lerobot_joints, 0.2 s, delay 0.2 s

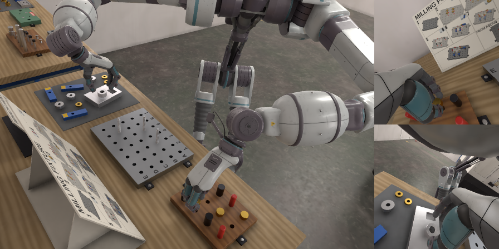R joints -47 56 59 125 106 -105 -118, 196 -541 68, -1 1 -100, -58 82 2, 48, tips 21 24 153, 34 92 155, 9 92 154. L joints 102 24 -96 104 46 -57 57, 690 -144 69, 3 -2 -100, -81 59 -3, 14, tips 21 -40 153, 34 -74 155, 9 -76 154. Torso joints 483. Camera 1188 -231 755, -76 4 -64, -4 99 12
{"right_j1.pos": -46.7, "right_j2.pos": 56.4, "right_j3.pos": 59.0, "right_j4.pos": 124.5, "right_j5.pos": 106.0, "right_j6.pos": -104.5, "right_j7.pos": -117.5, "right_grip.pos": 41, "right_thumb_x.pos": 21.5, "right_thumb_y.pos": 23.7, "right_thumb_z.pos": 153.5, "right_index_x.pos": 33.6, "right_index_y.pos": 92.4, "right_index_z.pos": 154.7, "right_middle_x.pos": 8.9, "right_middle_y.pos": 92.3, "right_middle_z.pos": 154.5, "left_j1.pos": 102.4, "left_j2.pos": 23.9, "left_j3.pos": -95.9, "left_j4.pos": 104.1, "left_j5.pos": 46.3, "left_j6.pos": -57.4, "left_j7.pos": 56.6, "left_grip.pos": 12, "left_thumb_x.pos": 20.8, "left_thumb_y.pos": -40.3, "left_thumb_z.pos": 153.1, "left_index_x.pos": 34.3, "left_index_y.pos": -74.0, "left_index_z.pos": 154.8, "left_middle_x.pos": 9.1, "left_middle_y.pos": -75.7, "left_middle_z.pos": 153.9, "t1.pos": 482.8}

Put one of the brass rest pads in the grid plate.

{"right_j1.pos": -46.8, "right_j2.pos": 56.4, "right_j3.pos": 58.7, "right_j4.pos": 124.4, "right_j5.pos": 105.9, "right_j6.pos": -104.4, "right_j7.pos": -117.6, "right_grip.pos": 41, "right_thumb_x.pos": 21.6, "right_thumb_y.pos": 23.4, "right_thumb_z.pos": 153.5, "right_index_x.pos": 33.6, "right_index_y.pos": 92.4, "right_index_z.pos": 154.3, "right_middle_x.pos": 8.8, "right_middle_y.pos": 91.8, "right_middle_z.pos": 154.5, "left_j1.pos": 104.6, "left_j2.pos": 18.9, "left_j3.pos": -94.1, "left_j4.pos": 108.4, "left_j5.pos": 47.6, "left_j6.pos": -64.6, "left_j7.pos": 60.9, "left_grip.pos": 0, "left_thumb_x.pos": 22.2, "left_thumb_y.pos": -52.6, "left_thumb_z.pos": 149.7, "left_index_x.pos": 33.0, "left_index_y.pos": -68.1, "left_index_z.pos": 152.7, "left_middle_x.pos": 8.9, "left_middle_y.pos": -70.8, "left_middle_z.pos": 151.9, "t1.pos": 483.7}
